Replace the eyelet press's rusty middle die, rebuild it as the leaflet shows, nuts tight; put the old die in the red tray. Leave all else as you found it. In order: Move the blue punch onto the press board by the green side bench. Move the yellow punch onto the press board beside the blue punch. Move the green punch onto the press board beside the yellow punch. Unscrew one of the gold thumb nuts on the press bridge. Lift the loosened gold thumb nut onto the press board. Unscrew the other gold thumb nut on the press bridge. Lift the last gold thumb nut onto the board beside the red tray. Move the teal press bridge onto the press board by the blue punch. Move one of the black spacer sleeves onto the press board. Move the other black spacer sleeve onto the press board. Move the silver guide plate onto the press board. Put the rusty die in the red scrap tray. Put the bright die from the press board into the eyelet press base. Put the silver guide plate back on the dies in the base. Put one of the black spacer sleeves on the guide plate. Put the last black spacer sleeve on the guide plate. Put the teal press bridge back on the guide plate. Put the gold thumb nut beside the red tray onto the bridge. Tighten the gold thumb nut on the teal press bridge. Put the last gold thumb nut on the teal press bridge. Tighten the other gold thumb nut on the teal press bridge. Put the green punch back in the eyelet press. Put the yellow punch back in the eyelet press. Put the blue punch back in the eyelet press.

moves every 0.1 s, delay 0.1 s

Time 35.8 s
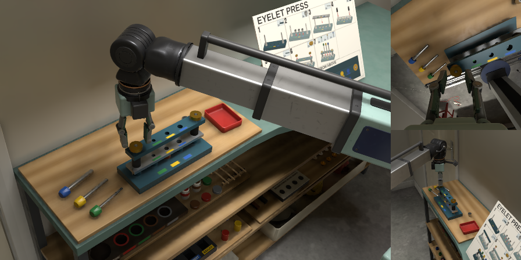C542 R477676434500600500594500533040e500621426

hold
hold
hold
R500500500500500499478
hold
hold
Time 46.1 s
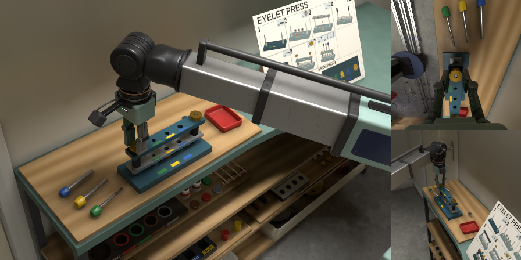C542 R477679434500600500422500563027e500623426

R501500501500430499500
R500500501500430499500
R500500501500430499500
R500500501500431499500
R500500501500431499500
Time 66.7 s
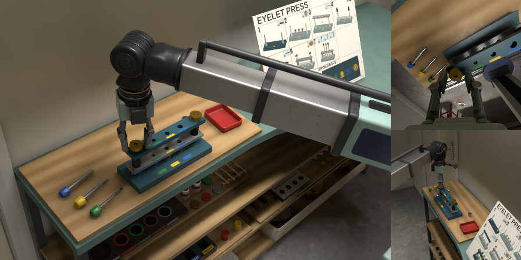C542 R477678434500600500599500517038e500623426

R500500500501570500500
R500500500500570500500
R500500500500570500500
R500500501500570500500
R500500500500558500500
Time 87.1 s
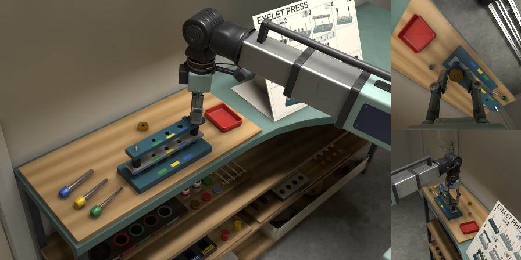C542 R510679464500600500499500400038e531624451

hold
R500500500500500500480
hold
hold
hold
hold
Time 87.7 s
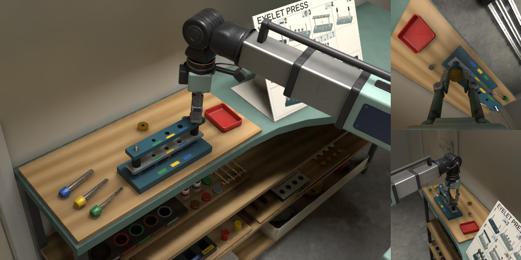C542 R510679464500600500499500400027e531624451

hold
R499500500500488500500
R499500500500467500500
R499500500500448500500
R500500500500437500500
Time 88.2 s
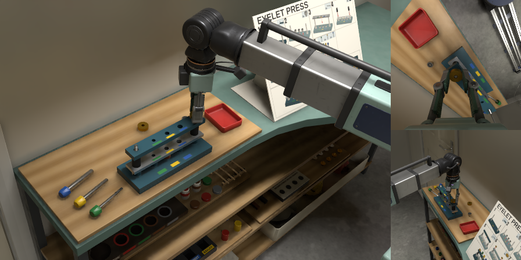C542 R510679464500600500519500402027e531624451

R500500500500433500500
R500500500500431500500
R500500500500430500500
R500500500500430500500
R500500500500430500500
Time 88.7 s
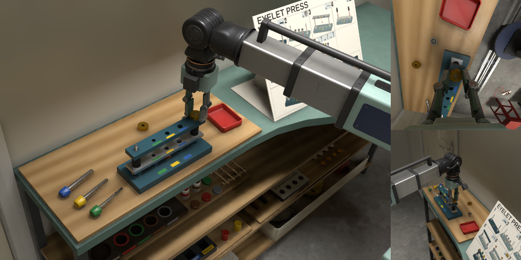C542 R510679465500600500591500458027e531624451

R500500500500431500500
R500500500500431500500
R500500500500430500500
R500500500500430500500
R501500500500430500500
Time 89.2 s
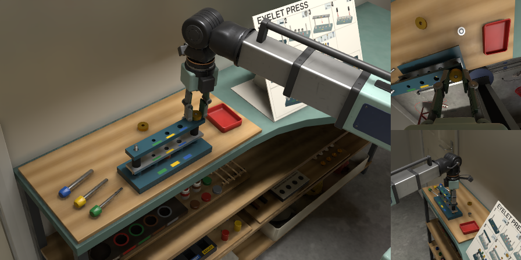C542 R510679465500600500585500552027e531624451

R501500500500430500500
R501500500500430500500
R501500500500430500500
R501500500500431500500
R501500500500431500500
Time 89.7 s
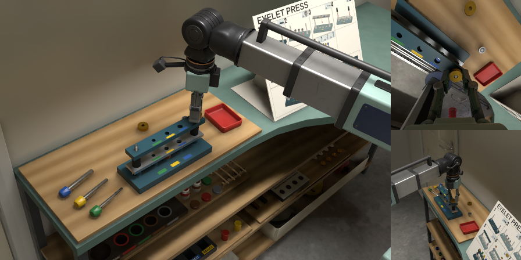C542 R510679464500600500504500600027e531624451

R501500500500431500500
R501500500500430500500
R501500501500430500500
R501500501500430500500
R501500501500430500500
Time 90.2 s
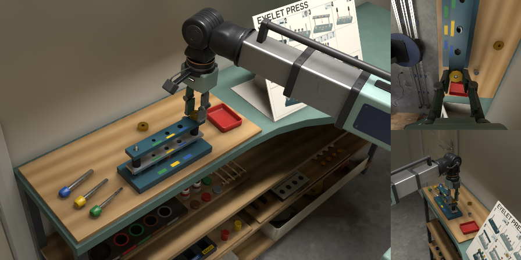C542 R510679464500600500419500559027e531624451

R501500501500430500500
R500500501500430500500
R500500501500431500500
R500500501500431500500
R500500501500442500500
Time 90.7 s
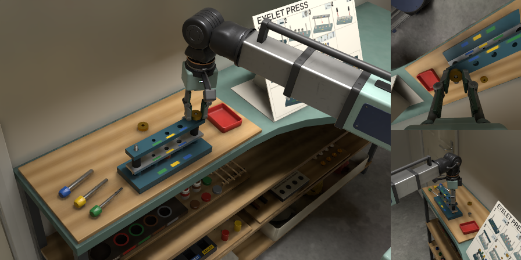C542 R510679464500600500406500466027e531624451

R500500501500463500500
R500500501500482500500
hold
hold
hold
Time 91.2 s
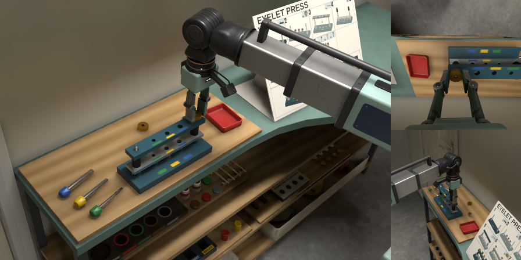C542 R510679464500600500429500430027e531624451

R500500501500500500511
hold
hold
hold
R500500500500504500500
R500500500500522500500
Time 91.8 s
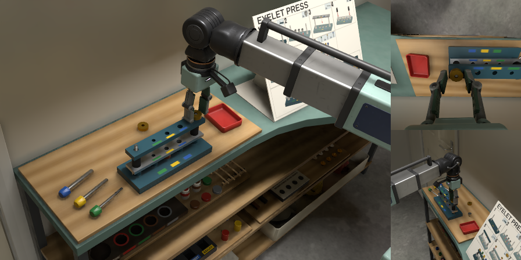C542 R510679465500600500429500430038e531624451

R500500500500543500500
R500500499500559500500
R500500499500566500500
R500500500500568500500
R500500500500569500500
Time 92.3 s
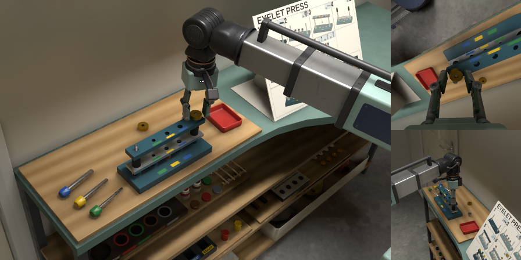C542 R510679464500600500402500479038e531624451

R500500500500570500500
R500500500500570500500
R500500500500570500500
R500500500500569500500
R500500500500569500500
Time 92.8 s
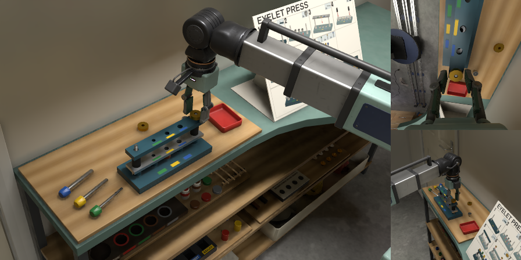C542 R510679464500600500428500569038e531624451

R500500500500569500500
R500500500500570500500
R500500500500570500500
R500500500500570500500
R500500500500570500500
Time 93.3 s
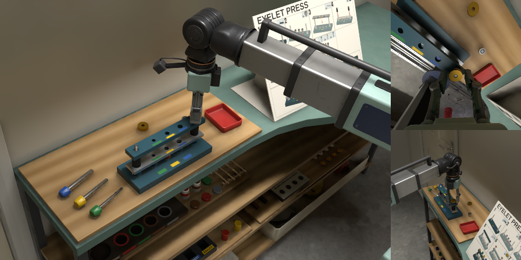C542 R510679464500600500517500598038e531624451

R500500500500569500500
R500500500500569500500
R500500500500569500500
R500500500500570500500
R500500500500570500500
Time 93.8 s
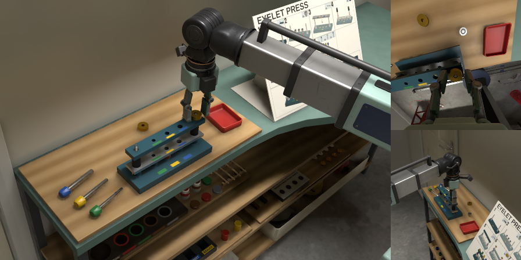C542 R510679464500600500591500540038e531624451

R500500500500570500500
R500500500500570500500
R500500500500569500500
R500500500500569500500
R500500500500569500500
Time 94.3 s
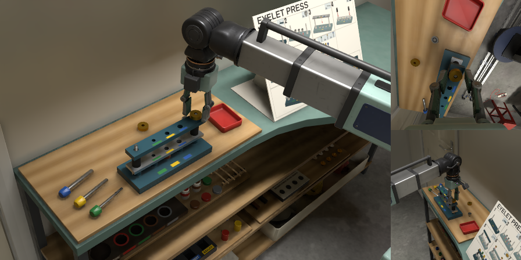C542 R510679464501600500584500446038e531624451

R500500500500570500500
R500500500500566500500
R500500500501548500500
R500500500501527500500
hold
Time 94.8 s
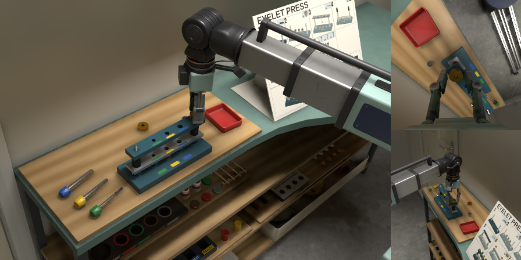C542 R510679464500600500508500400038e531624451

hold
hold
hold
R500500500500500500480
hold
hold
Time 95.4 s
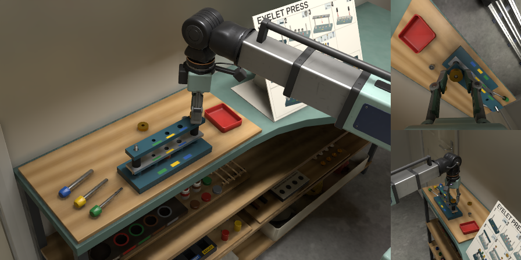C542 R510679464500600500499500400038e531624451

hold
hold
hold
R500500500500488500500
R500500500500467500500
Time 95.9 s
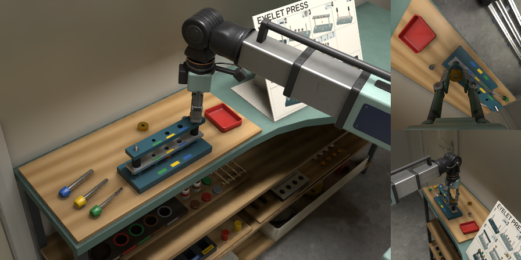C542 R510679464500600500499500400027e531624451

R500499500500448500500
R500499500500437500500
R500499500499433500500
R500499500499431500500
R500499500499430500500
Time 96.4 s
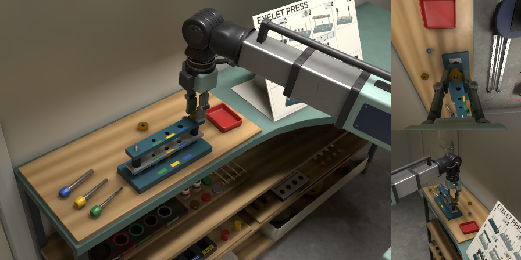C542 R510679464500600500568500426027e531624451

R500499500499430500500
R500499500500430500500
R500499500500430500500
R500499500500430500500
R500499500500431499500
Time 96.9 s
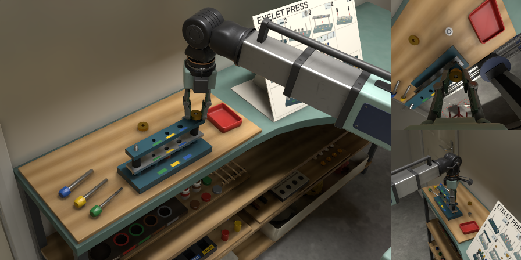C542 R510679465500600500599500516027e531624451

R500499500500431499500
R500499500500431499500
R501499500500430499500
R501499500500430499500
R501499500500430500500
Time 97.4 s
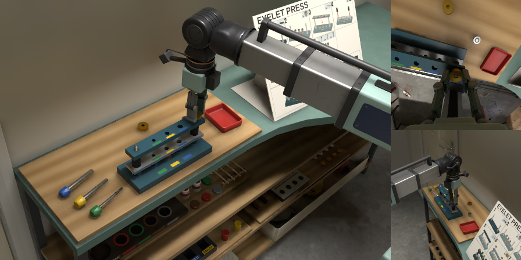C542 R510679464500600500542500591027e531624451

R501499500500430500500
R501499500500430500500
R501499500500430500500
R501499500500430500500
R501499500500431500500
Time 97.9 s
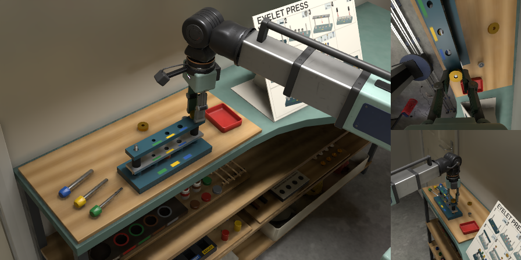C542 R510679464500600500448500585027e531624451

R501499501500431500500
R501499501500430500500
R501499501500430500500
R500499501500430500500
R500499501500431500500
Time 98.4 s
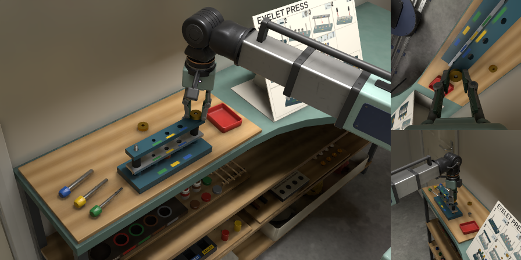C542 R510678464500600500400500504027e531624451

R500499501500430500500
R500499501500442500500
R500499501500463500500
hold
hold
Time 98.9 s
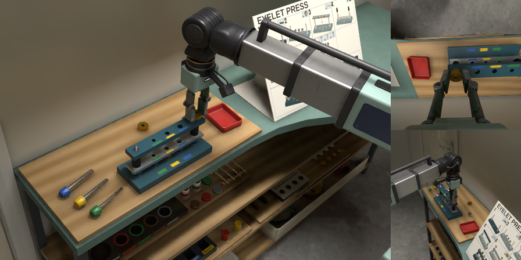C542 R510678464500600500427500432027e531623451

hold
hold
R500499501500500500511
hold
hold
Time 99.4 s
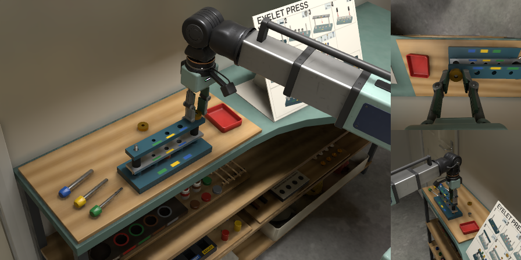C542 R510678464500600500429500430036e531623451

hold
R500500500500504500500
R500500500500522500500
R500500500500543500500
R500500500500558500500
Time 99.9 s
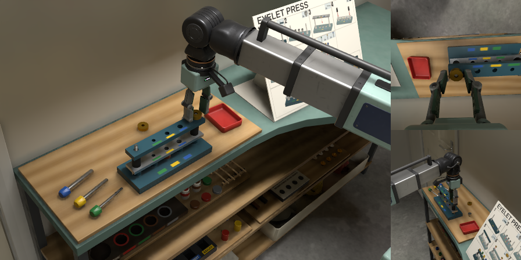C542 R510678465500600500421500439038e531623451

R500500500500566500500
R500500500501568500500
R500500500501569500500
R500500499500569500500
R500500499500570500500
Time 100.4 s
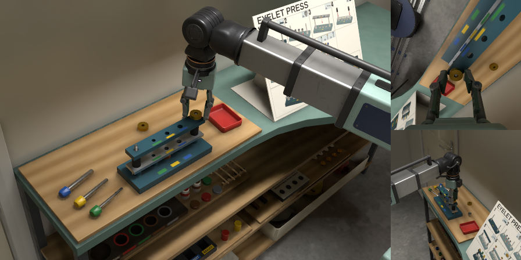C542 R510678465500600500404500527038e531623451

R500500500500570500500
R500500500500570500500
R500500500500569500500
R500500500500569500500
R500500500500570500500
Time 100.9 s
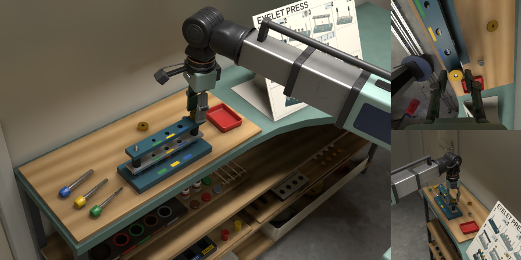C542 R510678464500600500469500595038e531623451

R500500500500570500500
R500500500500570500500
R500500500500569500500
R500500500500569500500
R500500500500569500500
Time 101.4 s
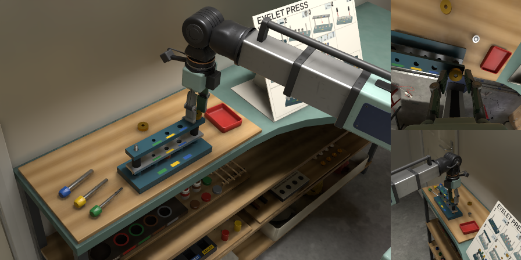C542 R510678464500600500562500579038e531623451

R500500500500570500500
R500500500500570500500
R500500500500570500500
R500500500500570500500
R500500500500569500500
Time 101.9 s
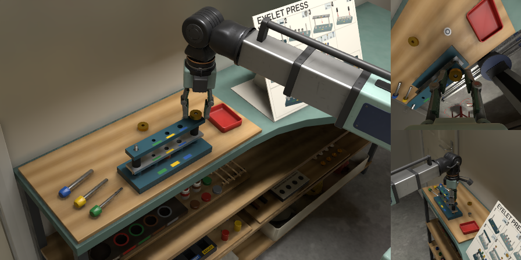C542 R510678464500600500598500483038e531623451

R500500500500569500500
R500500500500569500500
R500500500500570500500
R500500500501570500500
R500500500501566500500
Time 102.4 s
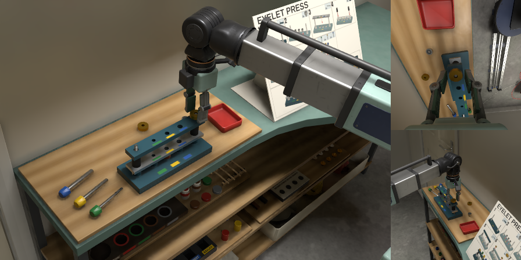C542 R510678464500600500549500413038e531623451

R500500500500548500500
R500500500500527500500
hold
hold
hold
